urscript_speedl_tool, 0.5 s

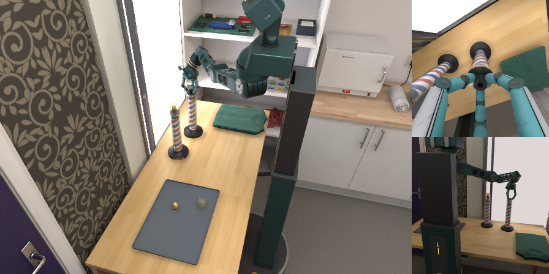R -100 936 1581, 0 100 0, 95 0 31, 25, tips 0 -21 153, 18 10 152, -18 10 153. Base. Camera 1271, -1 64 77, 100 1 0

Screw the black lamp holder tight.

speedl(in_tool([0.000, 0.001, 0.001, 0.00, 0.00, 0.67]), a=5)
rq_move(244)
set_thumb([0.000, 0.019, -0.009])
set_index([-0.023, -0.013, -0.014])
set_middle([0.024, -0.012, -0.014])
set_base([0.000, 0.000, 0.000])
